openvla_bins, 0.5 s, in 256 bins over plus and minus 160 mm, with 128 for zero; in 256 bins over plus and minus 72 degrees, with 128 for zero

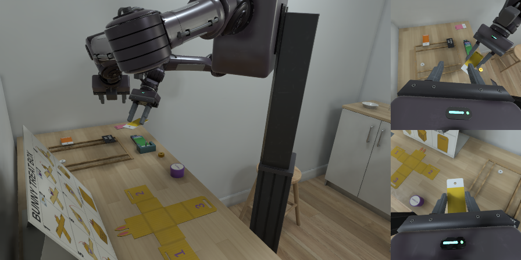R -227 -38 1097, -30 91 -29, -92 -19 35, 44. L -283 -105 984, -20 38 90, 97 -4 24, 59. Base. Camera 1379, 5 -92 -38

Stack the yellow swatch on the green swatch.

128 128 128 128 128 128 74 128 128 128 128 128 128 137 204 52 129
